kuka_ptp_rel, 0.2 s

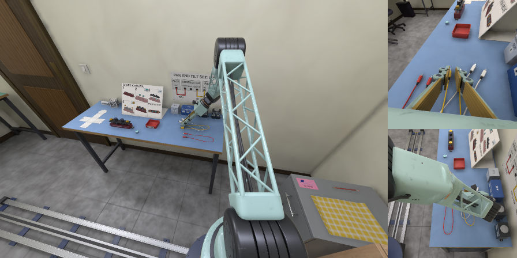R joints 33 62 83 -126 -59 56, 886 -269 49, 29 64 -71, 81 -56 -18, 19. Torso joints 151. Base. Camera 51 165 789, 64 -41 -65, -54 -84 0

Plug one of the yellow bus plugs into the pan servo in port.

PTP_REL {A1 0.04, A2 1.64, A3 -2.60, A4 -1.60, A5 -2.57, A6 3.44}
